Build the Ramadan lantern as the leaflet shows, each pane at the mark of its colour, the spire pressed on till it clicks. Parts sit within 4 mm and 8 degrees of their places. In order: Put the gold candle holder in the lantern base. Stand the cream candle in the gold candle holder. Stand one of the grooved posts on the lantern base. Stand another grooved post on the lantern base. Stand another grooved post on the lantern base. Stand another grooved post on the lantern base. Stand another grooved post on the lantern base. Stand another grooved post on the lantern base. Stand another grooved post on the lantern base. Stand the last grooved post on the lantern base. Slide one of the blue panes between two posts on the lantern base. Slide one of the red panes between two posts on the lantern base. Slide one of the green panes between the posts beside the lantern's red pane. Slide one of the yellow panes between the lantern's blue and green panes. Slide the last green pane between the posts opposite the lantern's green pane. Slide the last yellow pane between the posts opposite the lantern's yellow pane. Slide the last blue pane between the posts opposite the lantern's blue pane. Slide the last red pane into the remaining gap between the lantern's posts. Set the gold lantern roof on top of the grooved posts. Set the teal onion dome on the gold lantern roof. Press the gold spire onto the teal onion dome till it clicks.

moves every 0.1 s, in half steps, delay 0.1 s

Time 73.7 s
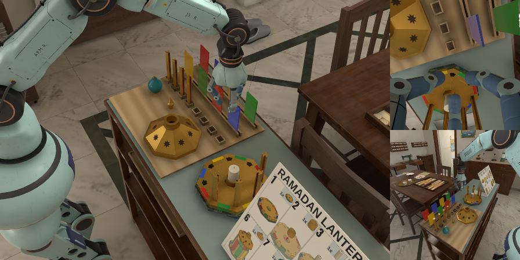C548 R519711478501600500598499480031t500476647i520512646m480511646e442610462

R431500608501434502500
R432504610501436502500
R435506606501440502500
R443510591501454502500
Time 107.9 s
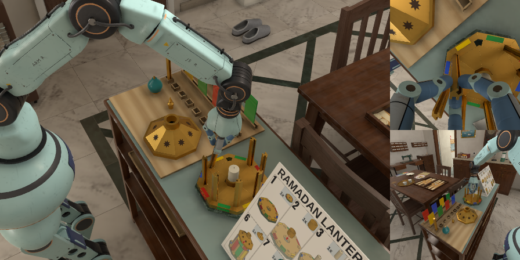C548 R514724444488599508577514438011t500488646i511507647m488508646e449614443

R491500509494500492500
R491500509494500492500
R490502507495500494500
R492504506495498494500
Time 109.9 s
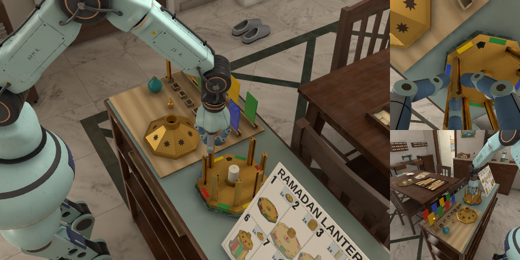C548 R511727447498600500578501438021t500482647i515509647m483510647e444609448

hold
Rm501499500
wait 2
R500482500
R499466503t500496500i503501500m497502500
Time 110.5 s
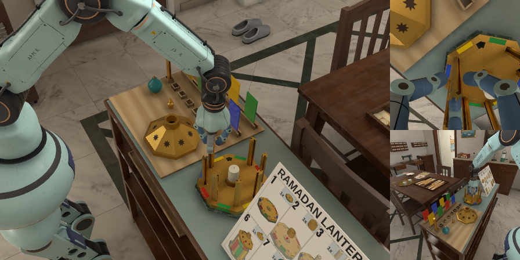C548 R511725447498600500578501438025t500480647i518510647m483510647e443609448

R495454512
R492452529498496501500
R481460561498488501500
R469472591500480500500
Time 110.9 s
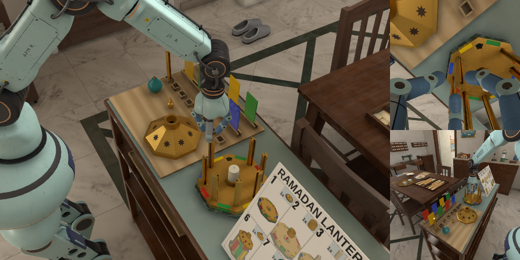C548 R509716454498600499581501441031t500476647i521511647m480512647e438604451

R462480608503470501500
R460484616503460501500
R460488616501456502500
R459492619500454500500
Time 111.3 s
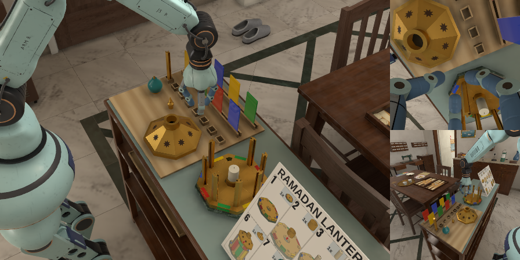C548 R501712475499600499592501461031t500476647i521511647m480512647e433601458

R460494621502452499500
R460494618503454501500
R460496618503454501500
R462498617503454501500
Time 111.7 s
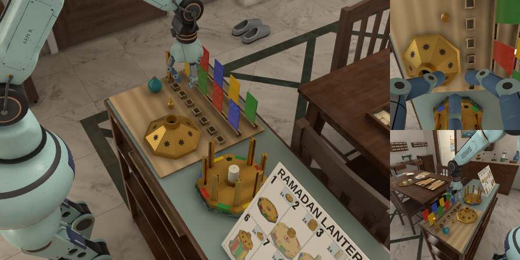C548 R491711504499600499600501500032t500476647i521511647m480512647e427601470

R460500618503454501500
R460504616503454501500
R461506615502456499500
R462508613502460499500
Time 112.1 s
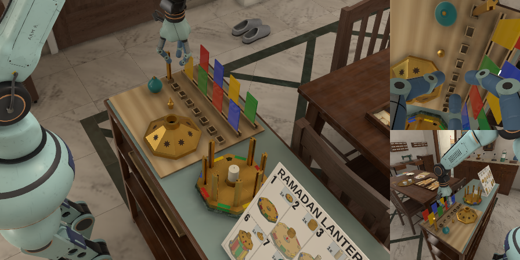C548 R482711530500600499594500534032t500476647i521511647m480512647e425605482

R467510599503470501500
R472514583503482501500
R480518559500490500500
R487522538
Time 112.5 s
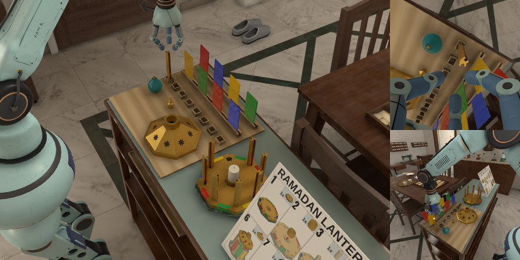C548 R476714549500600499587501549032t500476647i521511647m480512647e425611492

R494522519502498499500
R498520505
R500518500
R502514499
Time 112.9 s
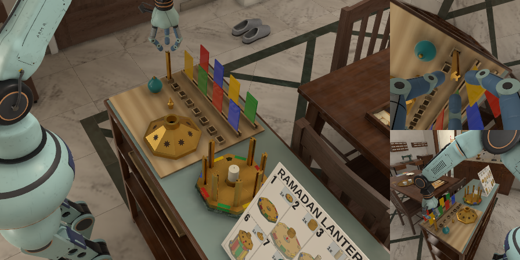C548 R475719551500600500587500550032t500476647i521511647m480512647e426613494

R501508497
R499502498
hold
R500500500
R500504500
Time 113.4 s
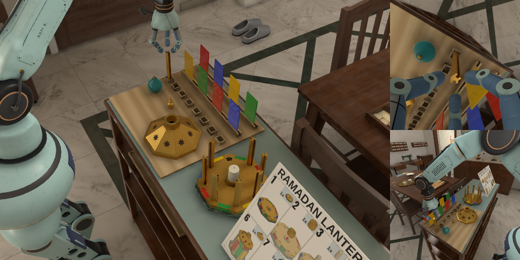C548 R475719551500600500587500550032t500476647i521511647m480512647e426613494

R500520500
R500536500t500504500i496498500m503498500
R500538500t500504499i494497498m505497498
R499530498t500504500i497498500m503498500
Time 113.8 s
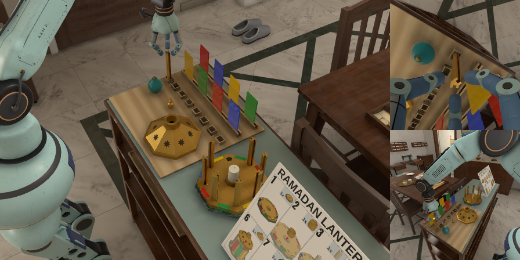C548 R475724551500600500587500550031t500477647i520511647m480512647e427615495

R500516500t500503499i495497498m504497498
R500504500t500499500i500501500m499500500
Rt500500501m500500501
Rt500503501i497499501m502499501
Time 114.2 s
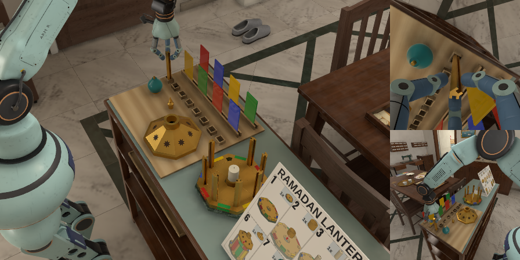C548 R475728551500600500587500550021t500480646i515509646m484509645e428616496

hold
Rt500506500m504498500
Rt500506500i495497500m504498500
Rt500506500i495497500m504498500
